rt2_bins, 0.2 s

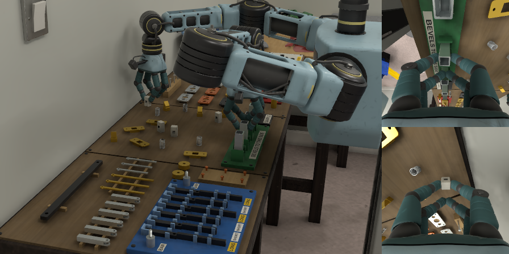R 603 -227 40, 0 0 -100, 91 -41 0, 12, tips 19 -13 130, 19 15 131, -19 7 128, -19 -5 128. L 282 -3 78, -3 -23 -97, 100 -1 -2, 15, tips 19 15 131, 19 -17 131, -19 -6 127, -19 8 128. Base. Camera 90 1297 573, 23 -90 -37, -97 -26 2

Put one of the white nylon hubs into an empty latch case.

0 101 141 140 128 128 105 255 128 128 128 128 128 128 128 128 128 128 128 128 128 128 132 128 128 128 203 128 132 128 128 123 128 128 122 129 128 133 129 128 128 128
